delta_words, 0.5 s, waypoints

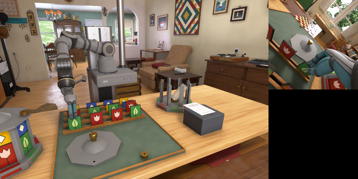R -251 298 577, -1 100 0, 37 0 -93, 8, tips 13 29 105, 18 50 106, 4 50 106. Base. Camera 381, -1 32 95, 100 2 0

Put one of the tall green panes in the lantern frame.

R right 1 down 12 away 1 tipaway 0 close 8t501510498i500492499m500495499 B500500500
